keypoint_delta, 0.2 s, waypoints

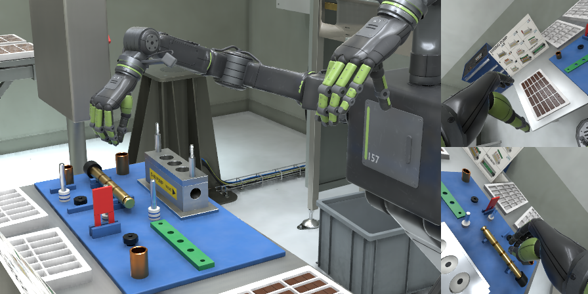R -233 472 1468, 0 100 0, -63 0 -78, 1, tips 15 40 124, 21 56 126, 4 56 125, -12 58 121, -27 55 109. L 195 282 1004, 0 100 0, 87 0 49, 96, tips 15 12 123, 21 -106 124, 4 -106 125, -13 -107 122, -28 -104 102. Base. Camera 625, 0 32 95, 100 1 0

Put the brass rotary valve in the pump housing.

R490510510525500531475500469t500472501i500521500m500523500r500519501l500528500 L500500500500500501500499501 B500501500
